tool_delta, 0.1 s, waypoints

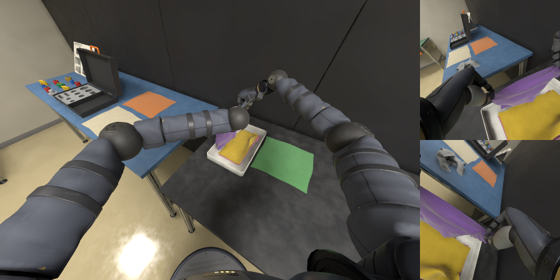R 171 418 628, -1 99 12, -78 -9 62, 0, tips 16 39 123, 17 54 124, 7 45 63, -10 43 56, -22 41 51. L 43 420 475, 18 93 34, 77 8 -63, 0, tips 12 -42 125, 17 -55 127, 6 -45 63, -10 -43 56, -22 -42 51. Base. Head -8 46. Camera 582, 0 72 70, 100 0 0

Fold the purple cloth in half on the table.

R501497514500500496500t502515494i502485493m500500500r500500500l500500500 L493517522503499493500t506474489i504527487m500500501r500500500l501501501 B500500500 E504500
